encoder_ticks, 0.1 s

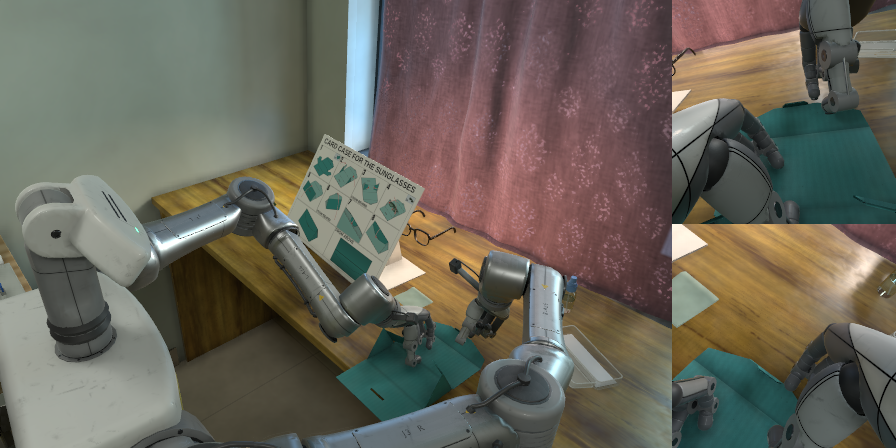R joints 82 35 -75 54 -86 65 -153, 740 -48 791, -36 14 -92, 92 21 -33, 23, tips 15 23 122, 17 78 124, 6 47 80, -11 43 71. L joints 79 40 -93 111 33 -71 134, 666 -6 753, 13 -36 -93, -94 -35 0, 22, tips 15 -22 120, 18 -74 122, 7 -47 78, -11 -44 70. Torso joints 540. Base. Camera 12 -552 1565, 51 69 -51, 81 -59 2
2983,2448,1197,2663,1066,2789,306,23,15,23,122,17,78,124,6,47,80,-11,43,71,2952,2499,988,3315,2427,1244,3567,22,15,-22,120,18,-74,122,7,-47,78,-11,-44,70,540,0,0,2048

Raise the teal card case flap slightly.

2984,2443,1197,2654,1065,2787,301,23,15,23,122,17,77,123,6,47,81,-11,43,72,2944,2494,982,3306,2418,1249,3569,23,15,-23,122,17,-78,124,7,-47,78,-11,-44,70,540,0,0,2048
